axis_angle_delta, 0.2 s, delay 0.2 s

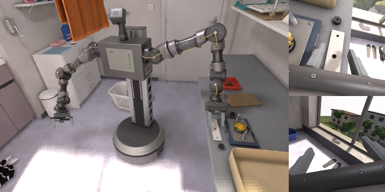R 538 -302 707, 60 80 -7, 74 -52 41, 110. L 334 696 866, 75 17 -64, 23 -97 0, 52. Base. Camera 1077 644 1514, -74 -37 -56, -41 91 -7

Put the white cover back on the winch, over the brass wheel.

right position: 0.0 0.0 0.0
left position: -0.1 0.0 -2.8
base: 0.0 0.0 0.0
